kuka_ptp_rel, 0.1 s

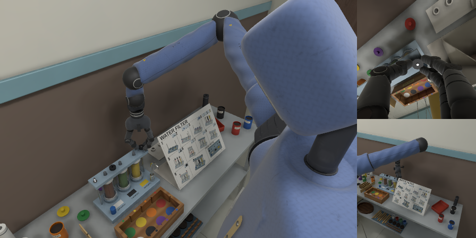R joints 119 56 -133 117 -67 6 -71, 651 -399 1064, -1 0 -100, -79 -61 0, 18, tips 0 -20 176, 15 20 178, -15 19 178. Torso joints 841. Base. Camera 148 288 1822, 33 -74 -58, -91 -42 2

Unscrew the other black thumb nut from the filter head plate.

PTP_REL {A1 0.88, A2 -0.30, A3 -1.39, A4 0.47, A5 1.06, A6 -0.32, A7 -10.00}
GRIP(2.7)
SET_torso({t1 1.5})
